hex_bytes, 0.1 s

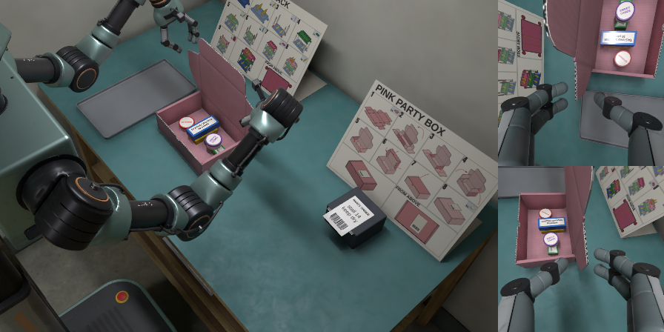R 22 994 957, -22 74 63, 86 -16 49, 33, tips 0 -25 146, 12 24 147, -12 24 147. L -190 982 1237, 34 94 -3, -74 24 -63, 33, tips 0 25 145, 12 -25 146, -12 -25 146. Base. Camera 1231, 0 79 62, 100 0 0

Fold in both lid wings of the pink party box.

8078028B48138087FFD488008008008008008008008008007F98028AA7C27FF800CED800800800800800800800800800800800800
